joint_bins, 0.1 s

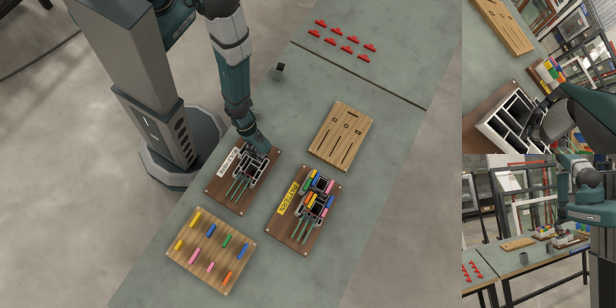R joints 108 59 113 -29 -21, -89 -480 928, -21 5 -98, -2 -100 -4, 16, tips 15 25 124, 16 66 125, 7 45 63. Torso joints 861. Base. Camera -451 -589 1960, 29 17 -94, 54 -84 2

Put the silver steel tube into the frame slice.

128 128 128 128 128 43 128 128 128 128 128 128 128 128 129 128 128 128 128
